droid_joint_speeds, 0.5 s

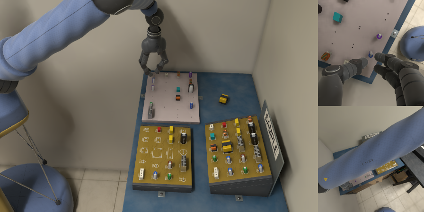R joints -33 136 25 113 -61 29 -7, 670 -437 67, -4 0 -100, -86 50 3, 13, tips 0 -18 177, 15 17 178, -15 17 178. Torso joints 548. Base. Camera -195 -1270 928, 55 50 -67, 68 -73 0

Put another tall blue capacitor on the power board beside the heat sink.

[-0.02, 0.00, 0.00, 0.00, 0.02, -0.01, 0.02, 0.91, 0.000, 0.000, 0.000, 0.000, 0.000, 0.000, 0.000, 0.000, 0.000, 0.000, 0.000, 0.000, 0.000]
